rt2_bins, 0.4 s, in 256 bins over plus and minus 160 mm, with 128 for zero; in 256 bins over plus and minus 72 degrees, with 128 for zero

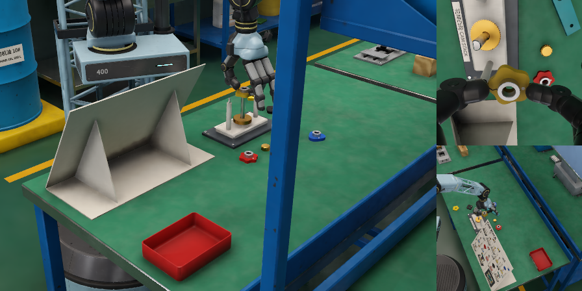R 514 288 1006, 1 2 -100, 93 37 1, 41, tips 0 -35 159, 30 94 176, 0 29 160, -30 94 176. Base. Camera 1905 -309 1640, -83 31 -47, 34 94 2

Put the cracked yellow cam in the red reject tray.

0 192 93 125 128 129 105 212 128 128 128 128 128 128 128 128 128 128 128 128 128 128 128
